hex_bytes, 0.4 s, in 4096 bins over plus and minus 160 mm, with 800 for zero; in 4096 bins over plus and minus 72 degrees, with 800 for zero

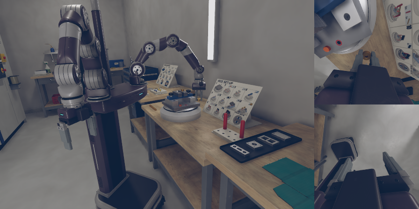R -284 282 549, 0 100 0, -48 0 -88, 94. L 292 378 1269, 1 100 0, 97 -1 -23, 24. Base. Camera 537, -2 30 95, 100 6 0

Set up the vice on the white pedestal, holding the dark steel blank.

8008008008008008000009205795817FF800429FFE800800800
